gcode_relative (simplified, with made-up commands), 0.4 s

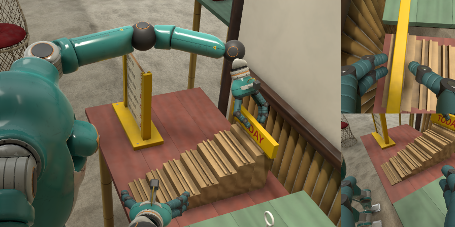R 334 -212 278, 18 87 -46, 98 -21 0, 126, tips 0 -75 146, 12 74 147, -12 74 147. L 689 129 230, 26 -52 -81, -94 -32 -10, 31, tips 0 25 145, 12 -24 147, -12 -24 147. Base. Camera 250 -885 1022, 13 80 -59, 99 -13 5

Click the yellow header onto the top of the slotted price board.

T2 G91 G1 X0.0 Y0.1 Z-9.2 A0.0 B0.0 C0.0 S3.9
T2 M100 (thumb) 0.0 -11.0 -3.6
T2 M100 (index) 0.0 8.2 -2.6
T2 M100 (middle) 0.0 8.4 -2.6
